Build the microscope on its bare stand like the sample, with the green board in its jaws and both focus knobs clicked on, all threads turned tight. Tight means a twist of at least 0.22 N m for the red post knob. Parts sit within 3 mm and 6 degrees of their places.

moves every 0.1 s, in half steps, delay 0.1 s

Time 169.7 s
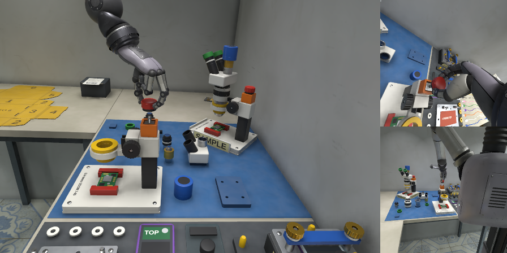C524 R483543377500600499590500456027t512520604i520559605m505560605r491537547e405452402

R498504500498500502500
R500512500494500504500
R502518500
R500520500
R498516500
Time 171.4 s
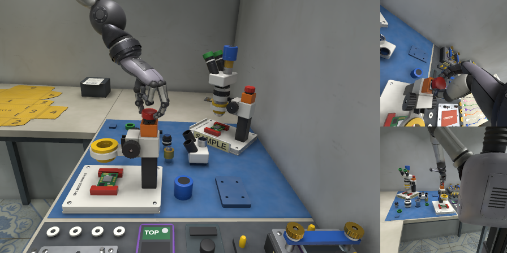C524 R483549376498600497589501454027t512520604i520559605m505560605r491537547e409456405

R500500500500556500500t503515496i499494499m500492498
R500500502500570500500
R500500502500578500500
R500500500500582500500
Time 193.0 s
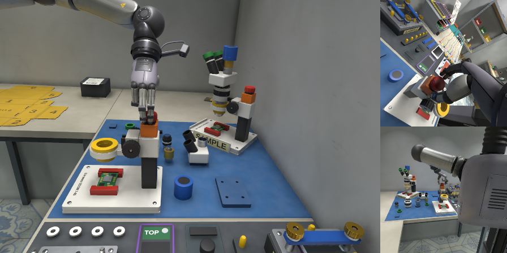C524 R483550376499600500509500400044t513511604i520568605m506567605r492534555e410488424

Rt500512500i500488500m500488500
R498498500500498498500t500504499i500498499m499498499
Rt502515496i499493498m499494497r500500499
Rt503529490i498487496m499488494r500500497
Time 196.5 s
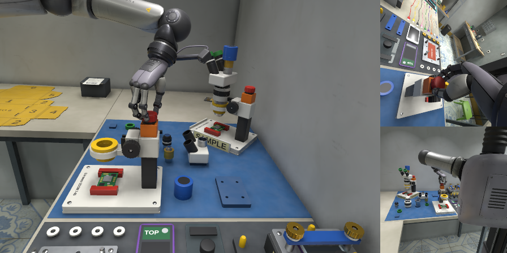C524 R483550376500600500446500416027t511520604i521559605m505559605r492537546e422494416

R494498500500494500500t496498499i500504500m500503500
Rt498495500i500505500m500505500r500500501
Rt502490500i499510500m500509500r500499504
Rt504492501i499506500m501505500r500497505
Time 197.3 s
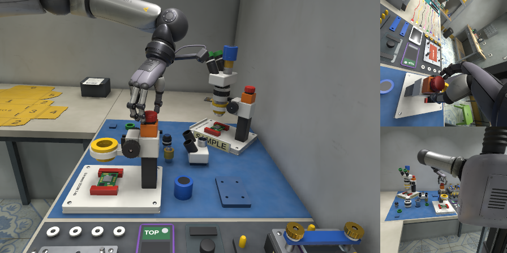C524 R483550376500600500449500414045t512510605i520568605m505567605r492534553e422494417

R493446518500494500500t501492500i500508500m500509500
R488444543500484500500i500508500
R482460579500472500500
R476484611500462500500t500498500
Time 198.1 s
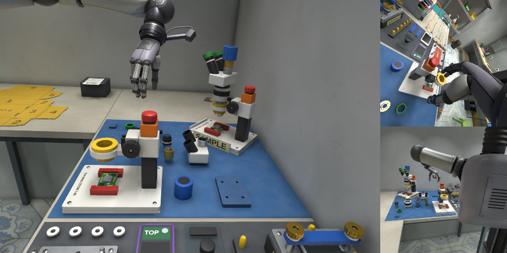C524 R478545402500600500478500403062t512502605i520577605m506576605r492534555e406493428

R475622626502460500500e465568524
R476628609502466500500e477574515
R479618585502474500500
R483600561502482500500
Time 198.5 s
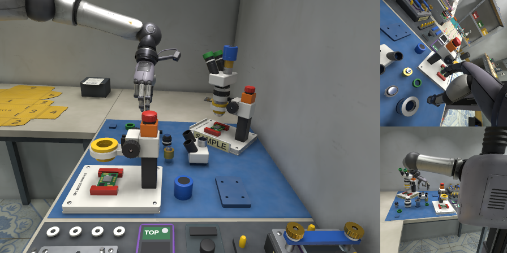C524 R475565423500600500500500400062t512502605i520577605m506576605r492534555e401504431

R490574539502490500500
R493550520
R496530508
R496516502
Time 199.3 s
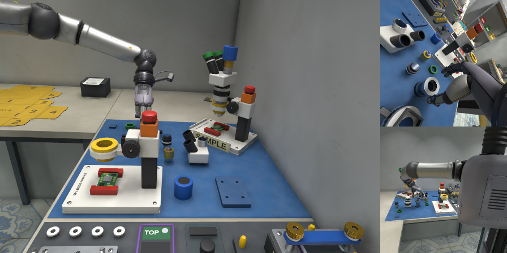C524 R473579430500600500506500400062t512502605i520577605m506576605r492534555e403511430

R498498498
hold
R498498496
hold
R498498498
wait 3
R498512500500498500500
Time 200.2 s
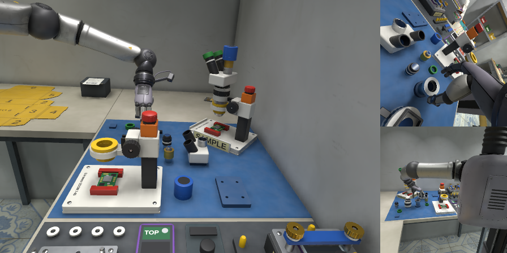C524 R473579429500600500506500400062t512502605i520577605m506576605r492534555e403511430

R498524500
R498534500
R498534498t500504500i500495500m500496500
R498526500t500511500i500487500m500488500
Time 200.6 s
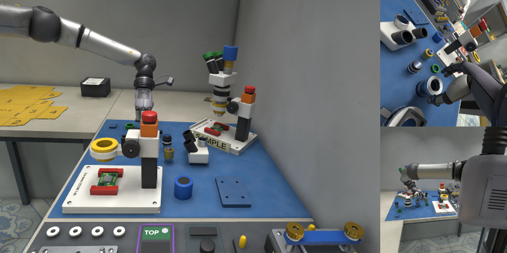C524 R473584430500600500507500400061t512503605i520576605m506576605r492534555e404514429

R498520498t500511500m500488500
Rt500511500i500495500m500493500
Rt500499500i500499500
Rt501504500i500498500m500498500
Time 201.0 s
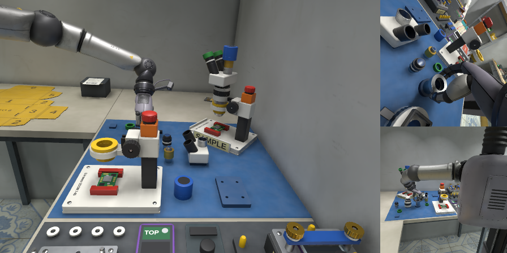C524 R473587430500600500507500400044t512510605i520566605m506566605r492534555e404515429

Rt501510499i499494500m500495499r500500498
Rt501516498i499492499m500493498
Rr500500498
Rt501517497i499491498m500491498r500500498
Rr500500498
R498490498r500500498
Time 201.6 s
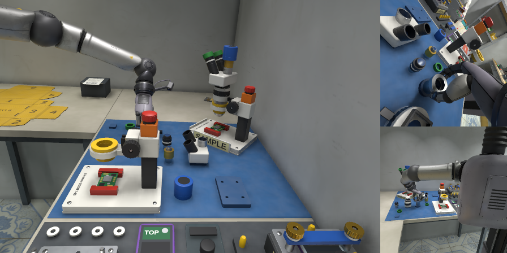C524 R473587430500600500507500400040t513512605i520564605m505565605r492534552e404515429

R498472498r500500498
R498446496
R495420490r500500498
R490398468e465444520
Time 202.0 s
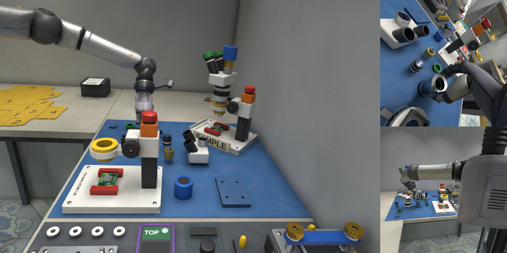C524 R473582429500600500507500400040t513512605i520564605m506565605r492534550e403511430

R483382439e451428521
R473380407r500501498
R465386380
R460402360
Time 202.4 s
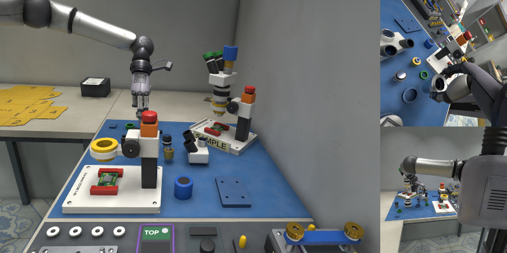C524 R471564420500600501507501400040t513512605i520564605m506565605r492535548e394499433

R458414348
R458430346r500501499e476438493
R458444352e487450491
R463460364e499462490
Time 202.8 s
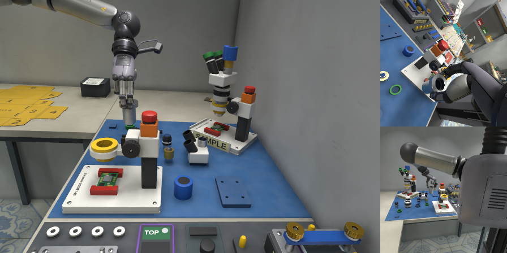C524 R464551396500600501507501400040t513512605i520564605m506565605r492536547e389487433

R468476384
R475492409
R481506437
R488512463
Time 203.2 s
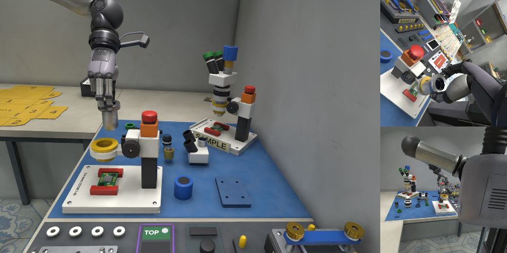C524 R459547377500600501507501400040t513512605i520564605m506565605r492536547e391483431

R493514480
R496510492
hold
hold
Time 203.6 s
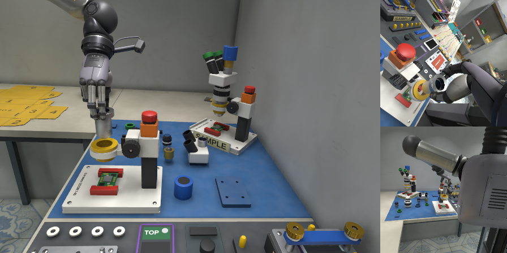C524 R458550374500600500507500400040t513512605i520564605m506565605r492536547e392483431

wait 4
R498498500
hold
hold
R498508502500500502500
R496518502
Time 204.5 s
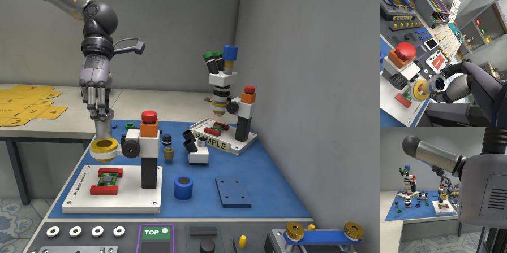C524 R458550374500600500507500400040t513512605i520564605m506565605r492536547e392483431

R496528502
R498534500t500517497
R498544500
R498552500
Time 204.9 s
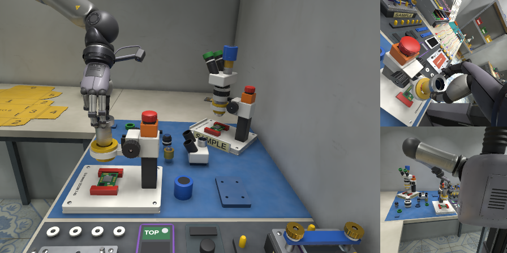C524 R458556374499600500507500400040t512512604i520564605m506565605r492536547e393486431

R498554500
R496550500
R496538500
R496524500
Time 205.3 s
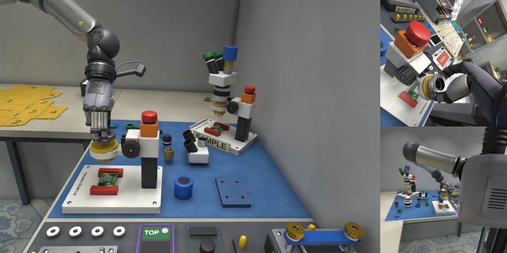C524 R458565374499600500507500400040t512512604i520564605m506565605r492536547e395490431

R498512498
hold
hold
R498498500
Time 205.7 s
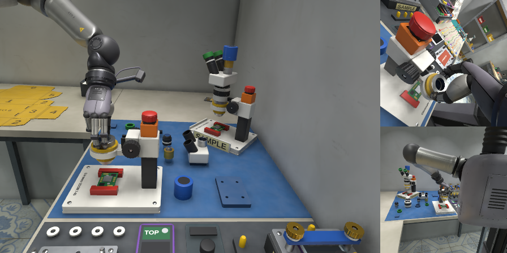C524 R458566374499600500507500400040t512512604i520564605m506565605r492536547e396491431

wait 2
Rt501508499i500496499m500496499
R498496500t501500500i500499500m500499500
R498482500t500499500i500502500m500502500
R498466504t500498500i500503500m500503500
R501456518t500497500i500504500m500504500
R504458538t500493500i500508500m500508500r500499502
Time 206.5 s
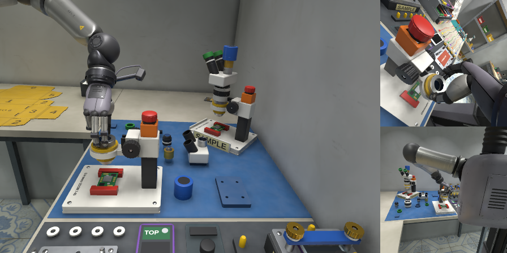C524 R458564375499600500507500400045t512509604i520566605m506567605r492536547e395489431

R510472572t500488500i500514500m500513500r500498505e472510509
R515486601r500498507e467522514
R519500625500498500500m500507500e473532513
R521510639500496500500r500500504
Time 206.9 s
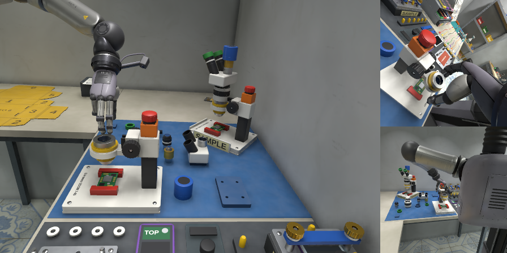C524 R461559386499600500507500400069t512498605i520580605m506579605r492534552e390491433

R522520651500486500500
R523528661500476500500
R523536667502464500500t501501500r500500501
R523540667502456500500e506548504
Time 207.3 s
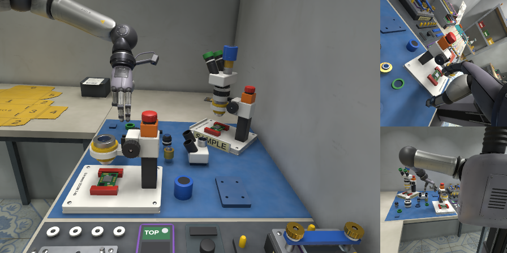C524 R465563411499600499516500401071t512497604i520581605m506581605r492534555e388497435

R525546663502450498500
R522550655502446498500
R519550633502450498500
R514548605502458500500
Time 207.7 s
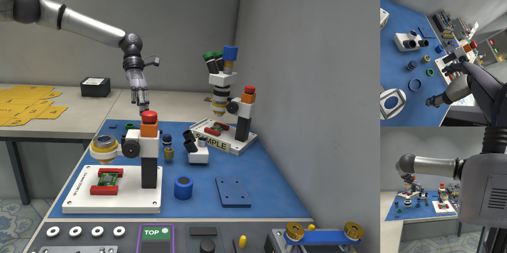C524 R469570438499600499542500409070t513498604i520581605m506581605r492534555e391505434

R510540570502472500500
R506532542502484500500
R501522522
R501514510
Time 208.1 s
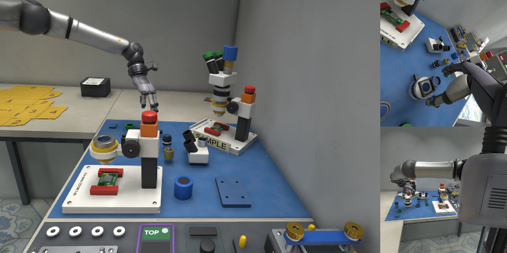C524 R471577450499600499556500417070t513498604i520581605m506581605r492534555e395510433

R498508502
hold
R498500498
hold
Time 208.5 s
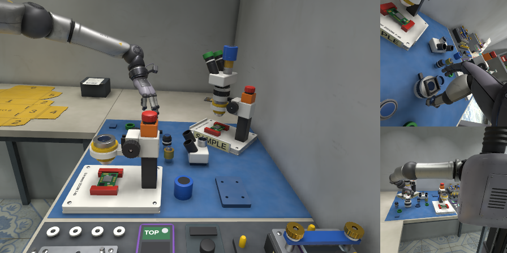C524 R471579451499600500556500417070t513498604i520581605m506581605r492534555e396511433

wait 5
R498496498
hold
hold
R498498498
hold
hold
R498514498500500498500
R498530498
R498544498
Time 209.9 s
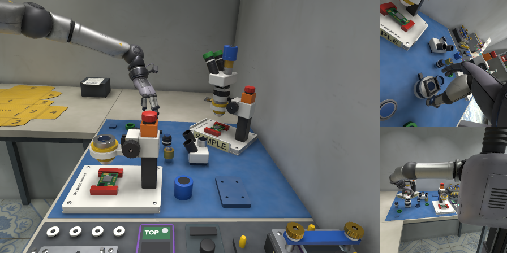C524 R472580450500600500556500417070t513498604i520581605m506581605r492534555e396512432

R498548498t500505500i500494500m500496500
R498540498t500512500i500487500m500488500
R498528498t500512500i500487500
Rt500502500i500498500m500499500
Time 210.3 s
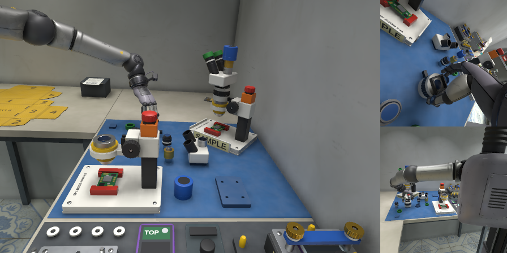C524 R472588450500600500556500417056t513505605i520572605m506574605r492534555e398517431

Rt500507500i499497500m500499499r500500499
Rt500514499i499494500m500496499r500500497
Rt501518499i499491500m499492499
hold
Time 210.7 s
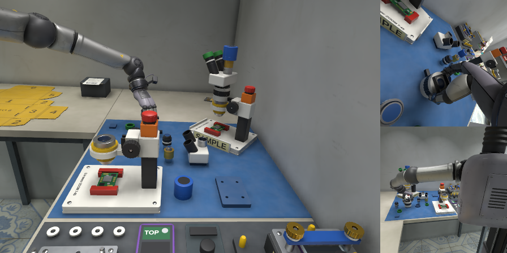C524 R472589450500600500556500417050t513508605i520571605m506572605r492534554e398517431

Rt501518498i499489499m500491499r500500498
Rr500500498
Rr500500498
R498490498r500500498
R498474500
R502452492r500500498
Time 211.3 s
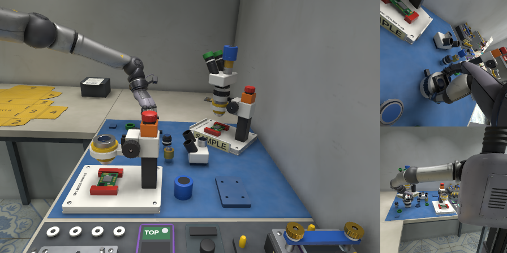C524 R472589450500600500556500417049t513508605i520570605m505571605r492534550e398517431

R509428479500498498500
R518406453e477444517
R526392426r500501499
R531384400
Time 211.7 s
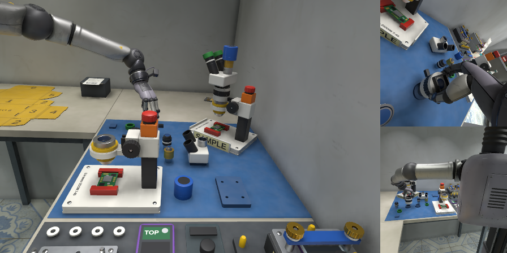C524 R474578446501600500557499418049t513508605i520570605m505571605r492534548e394508433

R528384382500502500500
R521390369
R510398359r499501499
R496408352
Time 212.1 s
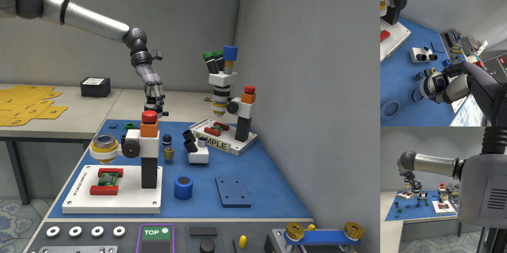C524 R478560428500600500556500417049t513508605i520570605m505571605r492535548e392493433

R482416347e483420485
R468428346
R452442346
R438460353
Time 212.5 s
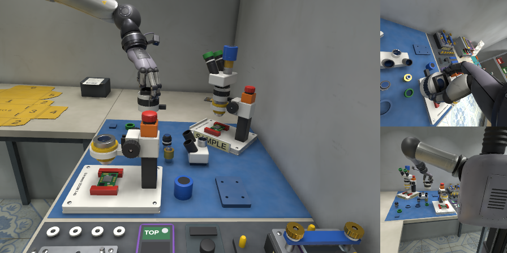C524 R476547403500600500556500417049t513508605i520570605m505571605r491536547e389480430

R429480366498502500500
R426498386
R431512410
R444520435
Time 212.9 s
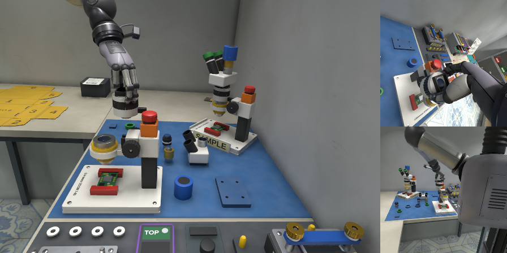C524 R465544382501600500556500417049t513508605i520570605m505571605r491536547e386470426

R460520458
R475518477
R485514489
R492510496
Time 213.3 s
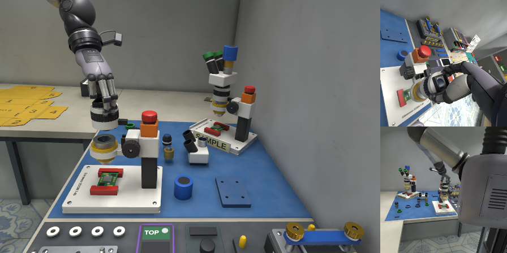C524 R459548375500600500556499417049t513508605i520570605m505571605r491536547e386467425

R496504498
hold
hold
hold
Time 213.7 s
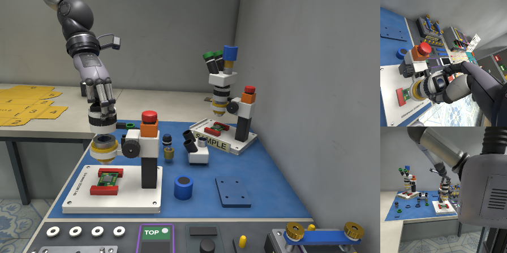C524 R458549374500600499556499417049t513508605i520570605m505571605r491536547e387468425

hold
Re507478484
Re512462471
Re516452461
Re516456461
Re516460463
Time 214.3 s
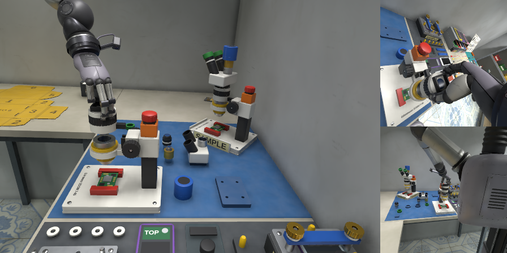C524 R458549374500600499556499417049t513508605i520570605m505571605r491536547e389461420

Re516464463
Re516466463
Re516470465
hold
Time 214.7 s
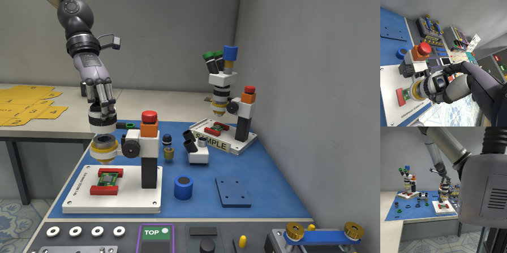C524 R458549374500600499556499417049t513508605i520570605m505571605r491536547e391456414

hold
hold
hold
hold
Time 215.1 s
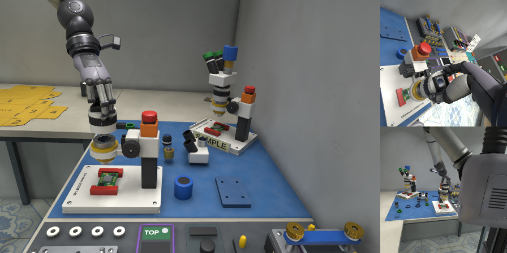C524 R458549374500600499556499417049t513508605i520570605m505571605r491536547e392454412

R496504500502502498500
R494510502502504498500
R494516502502506498500
R496516502
R498516500
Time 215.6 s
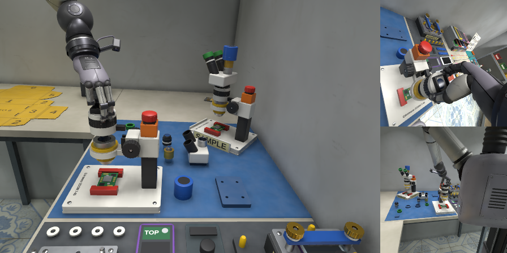C524 R458551375501600500554500416049t513508605i520570605m505571605r491536547e393456414

R498516500
R498514500
R498510500
R498504500
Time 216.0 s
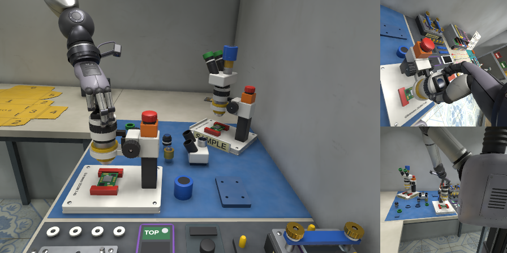C524 R458554375501600500553500415049t513508605i520570605m505571605r491536547e395458415

hold
hold
hold
hold
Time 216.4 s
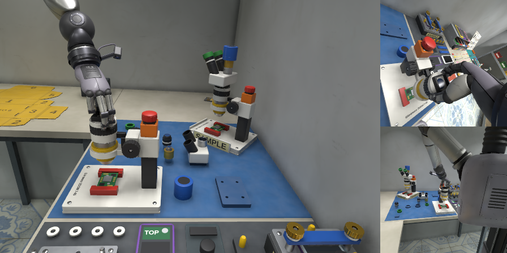C524 R458555375501600500553500415049t513508605i520570605m505571605r491536547e395458415

hold
R496498500
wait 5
R498496500500498500500
R498498500500496500500
R498500498500494500500
